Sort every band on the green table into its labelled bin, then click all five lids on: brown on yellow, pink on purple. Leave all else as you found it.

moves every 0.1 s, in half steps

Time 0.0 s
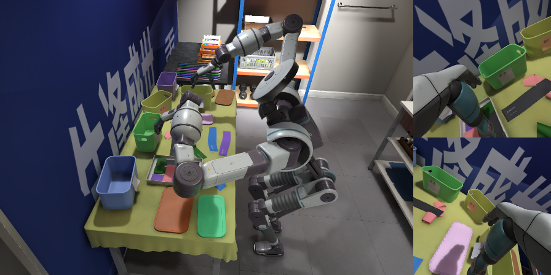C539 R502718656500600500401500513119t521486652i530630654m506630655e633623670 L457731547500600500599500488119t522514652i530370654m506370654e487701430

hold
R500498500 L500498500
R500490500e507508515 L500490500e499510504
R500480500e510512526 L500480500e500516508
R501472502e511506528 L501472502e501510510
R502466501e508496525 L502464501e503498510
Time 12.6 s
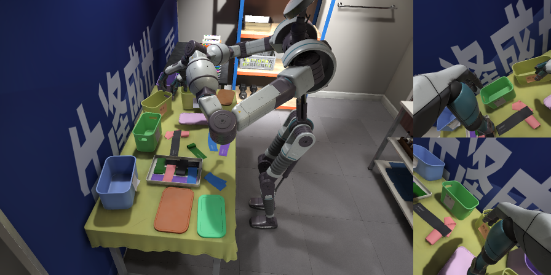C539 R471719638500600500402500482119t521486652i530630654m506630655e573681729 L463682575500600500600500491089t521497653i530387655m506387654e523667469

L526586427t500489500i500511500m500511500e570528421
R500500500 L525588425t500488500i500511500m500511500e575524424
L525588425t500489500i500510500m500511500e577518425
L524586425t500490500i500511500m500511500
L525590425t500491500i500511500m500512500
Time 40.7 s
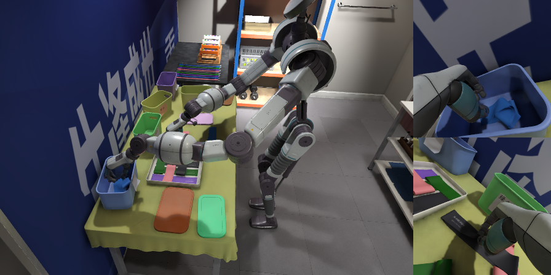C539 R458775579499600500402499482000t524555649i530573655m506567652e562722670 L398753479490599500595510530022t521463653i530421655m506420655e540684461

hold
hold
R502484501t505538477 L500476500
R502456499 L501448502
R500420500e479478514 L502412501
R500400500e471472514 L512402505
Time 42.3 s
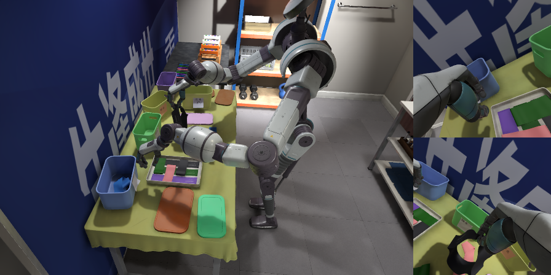C539 R463716596496600496400496499000t524555650i530573655m507567652e553709684 L437749500496600500600504505022t521463653i530421655m506421655e562680440

R527454602497530503500e534492559 L582568542500516494500
R527456602497530505500t504540476i498463481m500487493e535488561 L575562540499514496500
R526456605497530505500 L558548532499512496500
R528458604497530505500 L544538524499510496500
R528458604497530505500 L520518511
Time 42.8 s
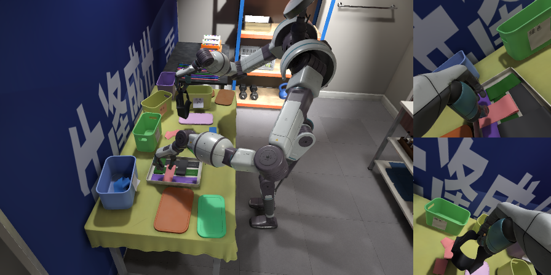C539 R470704622490599494403492524000t524555650i530572655m506565652e563707699 L454763509499600499600501493022t521463653i530421655m506421655e569683437

R527458602497530505500
R526458605497530505500e537482552
R526456605499530504500e535478553
R528456604500530506500e536478550
R527458602500530506500e538480548
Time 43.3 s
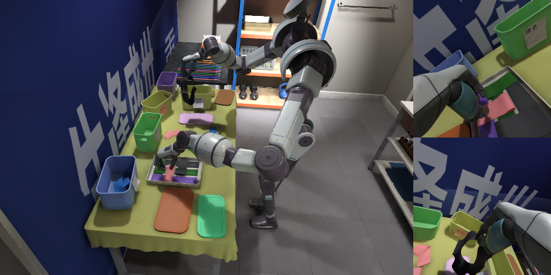C539 R476693648483598494413488548000t524555650i530572655m506565652e573703712 L455763510499600499600501493022t521463653i530421655m506421655e569684437

R527462602500530506500e542480547
R528464604500530506500e543478546
R528470606500530506500
R529474608500530506500
R528478604502528506500
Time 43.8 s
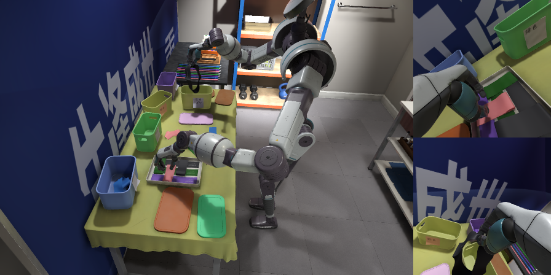C539 R483684675476597498429484569000t524555650i530572655m506565652e586699724 L455764510500600499600500493022t521463653i530421655m506421655e569684437

R528482596502526506500e552478538
R520490575501522504500e541482530
R514494552501516504500
R507498527
hold
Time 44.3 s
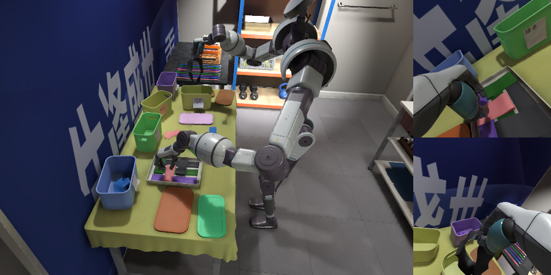C539 R488681692472596502442481579000t524555650i530572655m506565652e596695731 L455764510500600499600500493022t521463653i530421655m506421655e569684437

hold
hold
hold
hold
hold
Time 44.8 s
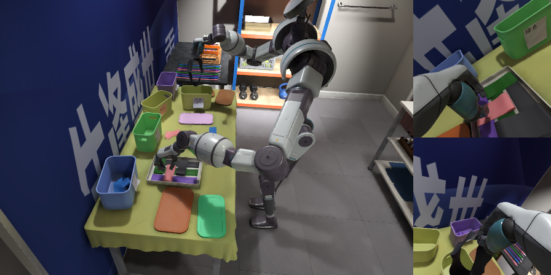C539 R488681692472596502442481579000t524555650i530572655m506565652e596695731 L455764510500600499600500493022t521463653i530421655m506421655e569684437

hold
R500504500 L500504500
R500524500501500498500 L501518502
R500552500501502496500 L501536504
R500582500500502494500 L501548504
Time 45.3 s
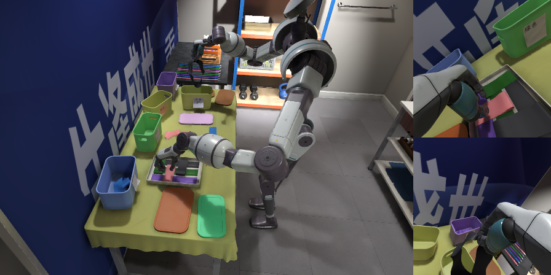C539 R488686692474596503442482579000t524555650i530572655m506565652e597696730 L455767510500600499600500493022t521463653i530421655m506421655e569685438

R502600499498500494500e542524495 L499548504
R502612499498500492500e544524494 L501536502
R502616499500500492500e541526491 L500522500t500498500i500503500m500502500
R504616499500500492500e536528486 L500508500t500495500i500506500m500506500
R504618499500502492500e533526485 L501508502i500506500
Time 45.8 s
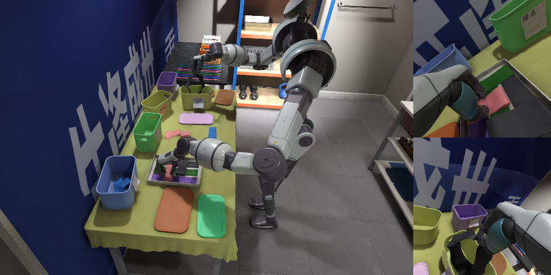C539 R489714692481598502440487579000t524555650i530572655m506565652e607703728 L454774510499600499600501493020t521463653i530423655m506422655e569689441

R502618499500502492500 Lt500494500i500507500m500506500
R499614498500500492500 L502508499t500494499i500507499m500501499
R501612498500500492500 Lt500494500i500507500
R502604499500500494500e519522485 Lt500494499i500507499
R502580499499500496500t502528485i499473487m500494496 Lt500499500i500507500
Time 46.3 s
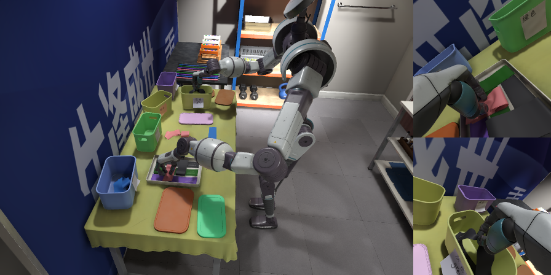C539 R489743692488599502440491579000t524555650i530572655m506565652e613710723 L454774510499600499600501493011t521457654i530430656m506423655e569689441

R500556500499500496500t499503498i500492496m500505500 Lt501490497i500510497m500503499
R499526498t497484503i499505499m500513502 Lt503470488i499522490m500510496
Rt496481503i497507499m500514502 Lt506454477i499533482m500516493
Rt496478504i498507500m500513503 Lt507453473i499534480m501516493
Rm500506501 Lm501510495
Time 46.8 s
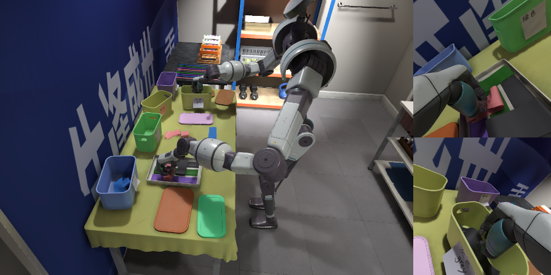C539 R490751692490599501440493580021t521538653i529579654m506579654e615712722 L454775510499600499600501493000t522451652i529433655m506434650e569689441

R498500501t500498500i500501500m500501500 Lt507454474
Ri501499500m500498500 Li499536481
Rt501504500 Lm500508496
Lt506454473i498538480
Rt500501500 Lm500509496
Lt507453473
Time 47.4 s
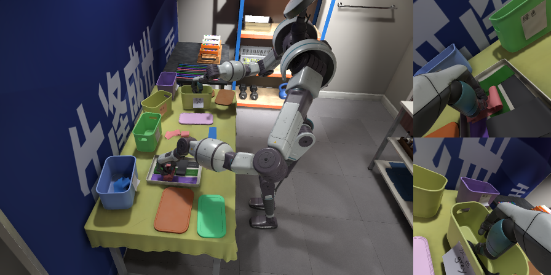C539 R490751692490599501440493580022t521537653i530579655m506580655e614712722 L454775510499600499600501493000t522450652i530434655m507435651e569689441

Li498538480m500509496
Lt507452473
Lm500509495
Lt507450472i498538479m501509495
Li498539479
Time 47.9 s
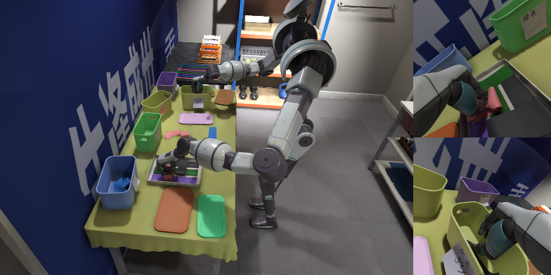C539 R490751692490599501440493580022t521537653i530579655m506580655e614712722 L454775510499600499600501493000t521450653i530434656m506436651e569689441

hold
Lm500510495
Lt508450471
hold
hold
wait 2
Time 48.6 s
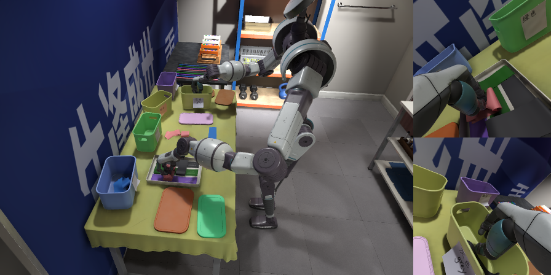C539 R490751692490599501440493580022t521537653i530579655m506580655e614712722 L454775511499600499600501493000t521451653i530436655m506436651e569689441

hold
hold
Li497538479
hold
hold
Lt508449470
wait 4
R500484500 L504482499e495484491
R500464500 L504454499
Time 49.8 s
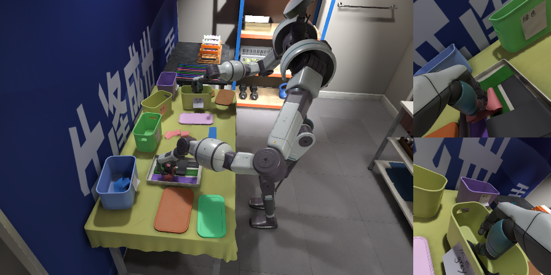C539 R490750692490599501440493580022t521537653i530579655m506580655e614712722 L455774511500600499600500493000t521451653i531436655m506437651e569688440

R500438500 L502418499
R500428500e481480513 L502398499
R500424500e477478514 L500386500
R500430500e478482512 L500384500
R500448500e481488507 L502384501
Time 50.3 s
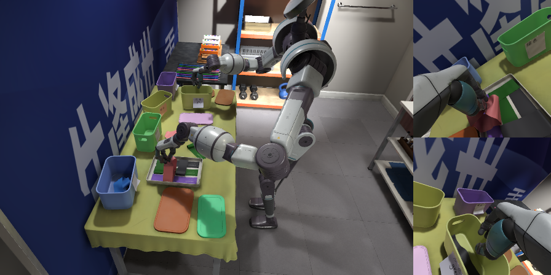C539 R490732692489599501440492579022t521537653i530579655m506580655e610707725 L455748510499600499600501493000t520451653i531436655m506437651e568677434

R500464500 L508384500
R500480500 L522386496
L537394498500502500500
L558414509
L570434531499502502500
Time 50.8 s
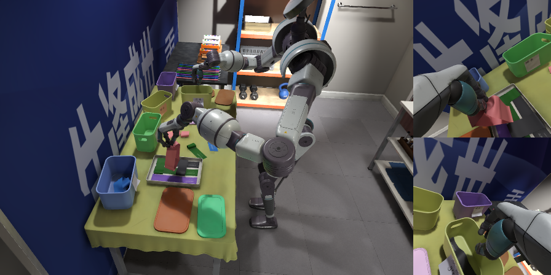C539 R490727692490599501440493579022t521537653i530579655m506580655e608706726 L462721511498600499600502492000t520450653i531437655m506437651e571665428

L550452563499504504500e492494502
L518460592500504506500m501509495e456526530
L493466612501504504500e430548554
L481472615501504504500e419554567
L476470612499504504500e414550575
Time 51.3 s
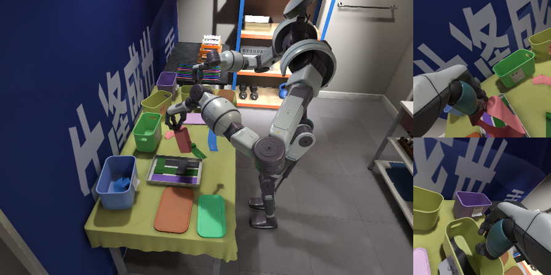C539 R490727692490599502440493580022t521537653i530579655m506580655e608706726 L466710533493600499599507489000t520450653i531437655m506437651e561671435

L478472610499502504500t509450471e416546580
L476468610499502504500e417538586
L476470612500502506500e420532590
L476472612500504506500e423526591
L476474612e427520592
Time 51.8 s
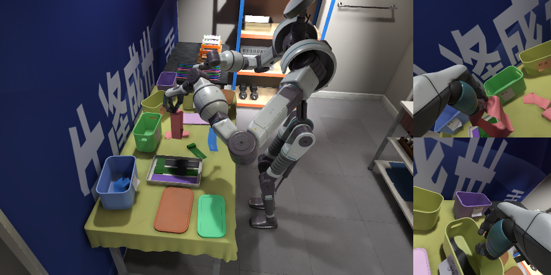C539 R490728692490599502440493580022t521537653i530579655m506580655e608706725 L460703562489599499599511487000t520450653i531436655m506436651e540680457

L474468611502502506500e430512595
L476470610502502506500
L478474610500504506500
L476470610500504506500
L476468610500502506500e444492600
